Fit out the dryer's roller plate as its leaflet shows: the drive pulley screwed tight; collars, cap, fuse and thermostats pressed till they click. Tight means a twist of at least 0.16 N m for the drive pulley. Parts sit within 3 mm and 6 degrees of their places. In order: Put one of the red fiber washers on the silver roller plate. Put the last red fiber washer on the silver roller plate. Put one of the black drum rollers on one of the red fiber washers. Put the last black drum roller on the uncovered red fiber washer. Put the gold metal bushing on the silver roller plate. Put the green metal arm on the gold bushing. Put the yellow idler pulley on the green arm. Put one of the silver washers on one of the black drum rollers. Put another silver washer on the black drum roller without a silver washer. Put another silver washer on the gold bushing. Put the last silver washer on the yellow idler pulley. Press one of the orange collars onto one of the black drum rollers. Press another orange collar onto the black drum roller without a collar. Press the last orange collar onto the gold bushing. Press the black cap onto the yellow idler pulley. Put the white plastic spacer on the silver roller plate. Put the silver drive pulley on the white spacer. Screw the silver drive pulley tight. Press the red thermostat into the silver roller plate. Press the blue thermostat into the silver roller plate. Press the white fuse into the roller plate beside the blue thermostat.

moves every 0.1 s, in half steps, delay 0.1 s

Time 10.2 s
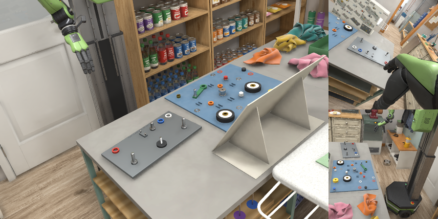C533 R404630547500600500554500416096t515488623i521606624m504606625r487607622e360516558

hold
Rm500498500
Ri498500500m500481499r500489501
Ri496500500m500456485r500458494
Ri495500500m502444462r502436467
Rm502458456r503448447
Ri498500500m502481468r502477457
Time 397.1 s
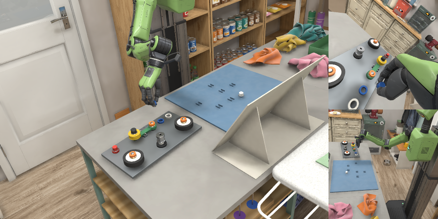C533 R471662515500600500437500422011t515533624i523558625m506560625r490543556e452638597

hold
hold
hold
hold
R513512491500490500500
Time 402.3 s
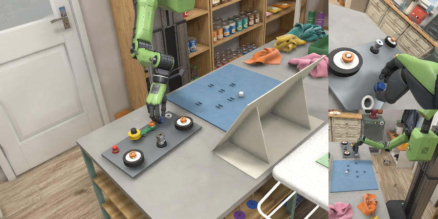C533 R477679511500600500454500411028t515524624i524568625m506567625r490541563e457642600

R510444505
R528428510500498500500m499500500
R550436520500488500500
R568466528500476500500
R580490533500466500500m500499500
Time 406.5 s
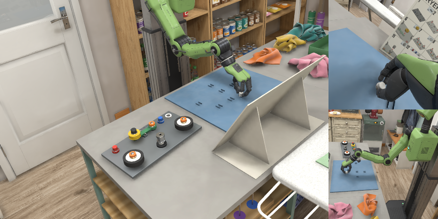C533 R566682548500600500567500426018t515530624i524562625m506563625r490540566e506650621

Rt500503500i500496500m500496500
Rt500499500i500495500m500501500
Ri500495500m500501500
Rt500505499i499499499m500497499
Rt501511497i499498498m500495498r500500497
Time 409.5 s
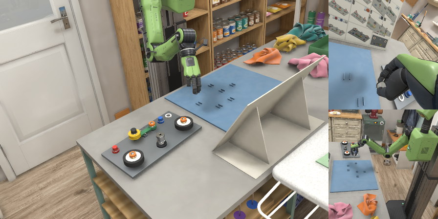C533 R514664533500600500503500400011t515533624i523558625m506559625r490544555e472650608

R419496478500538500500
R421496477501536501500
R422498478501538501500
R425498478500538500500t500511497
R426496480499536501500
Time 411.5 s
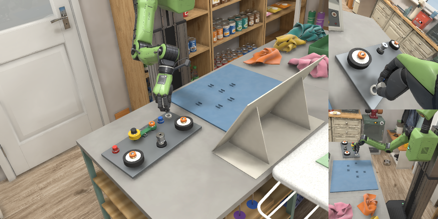C533 R484676519500600500462500408011t515533624i523558625m506559625r490544555e457646605

R500510500500498500500
hold
hold
hold
hold
R501508499500498500500
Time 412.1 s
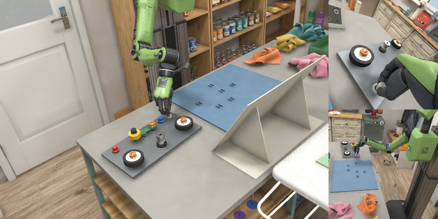C533 R484678519500600500463500407011t515533624i523558625m506559625r490544555e456646605

R503514500
R501512501500498500500t499511497i500496499
hold
hold
R500508500t500514496i499496499m500492496
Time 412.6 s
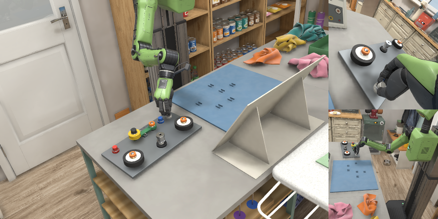C533 R485679519500600500464500407011t515532624i524557625m506559625r490544555e457646605

R499510501t501520493i498493498m500489495
R497512500t501521492i498493497m500489494
R497514500t501522492i498491497m499487494
R497518500
R497522500
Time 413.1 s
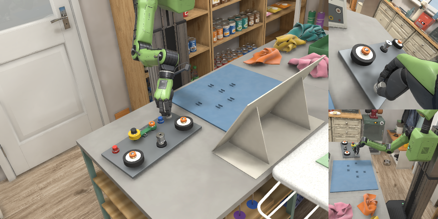C533 R485679519500600499464499407010t514533624i523557625m506559625r490544555e456646606

R496524501503500500500
hold
R496510501
R496502501
R496498501
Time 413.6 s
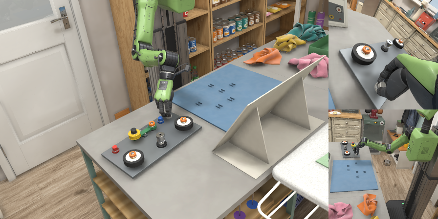C533 R485680519500600500464500407010t514533624i523557625m505559625r490544555e457647606

R496496501
R496496501500500500500
hold
hold
R499500501
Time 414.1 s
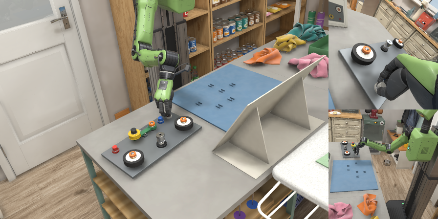C533 R485680519500600500464500407010t515533624i524557625m505559625r490544555e456647606

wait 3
Rt501513496i499495498m500493497
Rt500502500i500499500m500499500
Rt500499500i500501500m500501500
Rt500498500i500502500m500502500
Rt500497500i500503500m500503500
R500500500t500494500i500508500m500506500r500499502
Rt500491500i500513499m500509500r500499505
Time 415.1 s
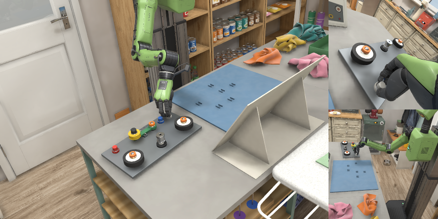C533 R484680519500600500464500407017t515530624i524560626m506562625r490544555e456647606

Rt500494500i500510500m501510500r500499505
Ri500505500m501509500r500499505
Rm501508501r500499505
R499494499500502500500r500499504
R497474500500506500500m500505501r500499503
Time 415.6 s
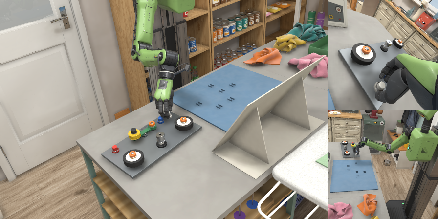C533 R485680519500600500464500407033t515523624i524571626m507571624r490541563e456646606

R497450500500510500500r500499502
R498424504500512500500m500499500
R495410512500514500500m500497500
R490404522500518500500m500496500
R485412532501520501500
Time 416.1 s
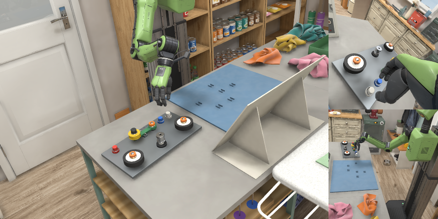C533 R483663521500600499455499411034t515523624i524571625m507573625r490540566e456643602

R485418535501520501500
R487434530501516501500
R493464517
hold
R500500500
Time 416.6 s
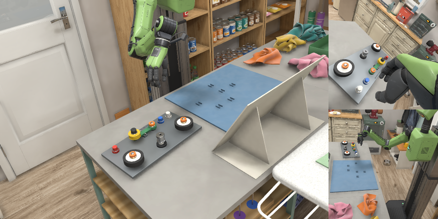C533 R481648527500600500444500417033t515523624i524571625m507571625r490540566e455639597

hold
R500500500500500500500
hold
hold
hold
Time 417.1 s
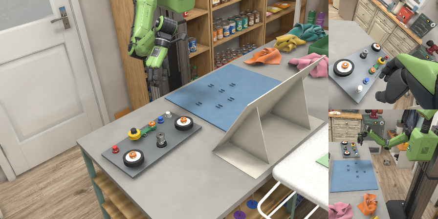C533 R480648527500600500444500417033t515523624i524571625m507571625r490540566e455638597

hold
hold
hold
hold
hold
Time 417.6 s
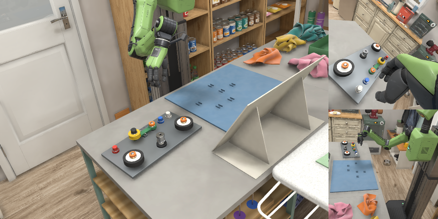C533 R480648527500600500444500417033t515523624i524571625m507571625r490540566e455638597

done
